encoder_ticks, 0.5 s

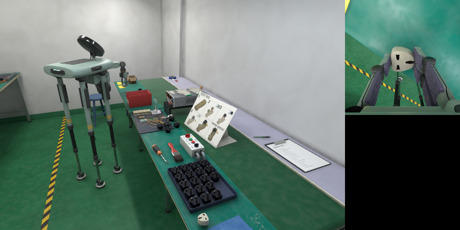R joints -71 110 78 113 66 92 -43, 645 78 79, -1 -1 -100, -2 -100 1, 40. Torso joints 506. Base. Camera -1295 -1529 781, 82 40 -41, 44 -90 0
1236,3304,2941,3334,2803,3095,1560,40,506,0,0,2048

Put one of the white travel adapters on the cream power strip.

1253,3327,2775,3447,2694,3162,1701,31,506,0,0,2048
